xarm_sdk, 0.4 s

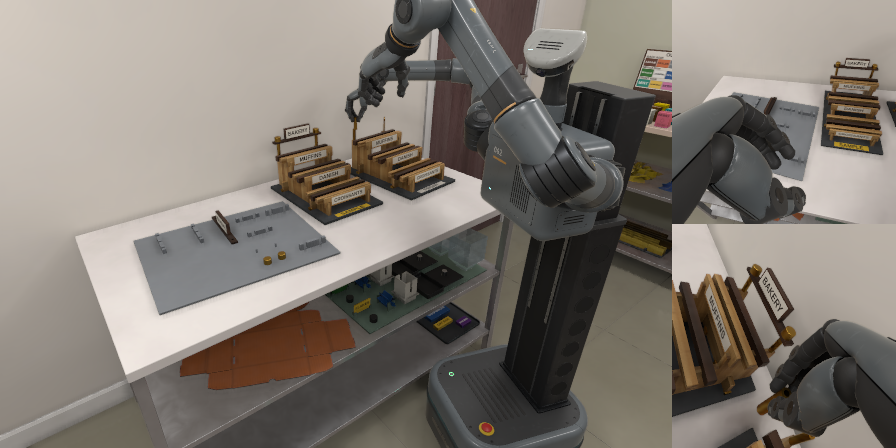R 316 -739 262, 5 -3 -100, 88 -48 6, 3, tips 17 37 123, 24 58 125, 6 56 125, -13 52 121. L 466 -4 522, -40 -34 -85, -76 64 10, 29, tips 17 -24 123, 26 -70 125, 6 -70 124, -15 -70 121. Base. Camera 820 896 728, -21 -85 -48, -97 26 -3
right.set_servo_cartesian([316.3, -739.3, 261.8, 176.4, 0.2, 61.3])
right.set_gripper_position(29)
right.move_thumb(16.7, 37.2, 123.3)
right.move_index(24.5, 57.9, 124.7)
right.move_middle(5.6, 56.0, 124.8)
right.move_ring(-13.0, 51.7, 121.1)
left.set_servo_cartesian([466.3, -3.7, 522.1, 173.2, -31.2, -126.6])
left.set_gripper_position(260)
left.move_thumb(16.8, -23.8, 123.3)
left.move_index(25.6, -69.7, 124.8)
left.move_middle(5.6, -69.7, 124.3)
left.move_ring(-14.7, -70.3, 120.9)
base.move(0.0, 0.0, 0.0)

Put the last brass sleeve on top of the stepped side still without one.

right.set_servo_cartesian([228.1, -821.1, 290.1, 176.7, 0.1, 47.9])
right.set_gripper_position(0)
right.move_thumb(15.8, 43.2, 121.3)
right.move_index(24.5, 54.2, 123.4)
right.move_middle(5.6, 53.5, 123.6)
right.move_ring(-13.4, 51.8, 121.1)
left.set_servo_cartesian([466.5, -3.7, 522.0, 173.2, -31.1, -126.6])
left.set_gripper_position(257)
left.move_thumb(16.8, -23.6, 123.3)
left.move_index(25.2, -69.0, 124.8)
left.move_ring(-14.3, -70.7, 120.9)
